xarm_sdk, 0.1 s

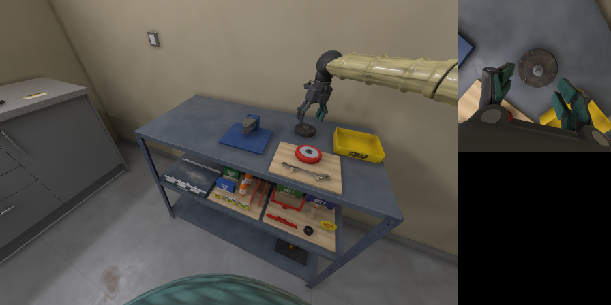R 916 -129 93, 4 0 -100, 37 -93 1, 81. Camera 132 25 467, 73 23 -64, 30 -96 0
arm.set_servo_cartesian([915.6, -128.6, 92.9, 179.2, -2.4, 21.5])
arm.set_gripper_position(615)

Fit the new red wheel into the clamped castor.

arm.set_servo_cartesian([875.7, -130.3, 106.0, 178.1, -5.9, 17.8])
arm.set_gripper_position(850)
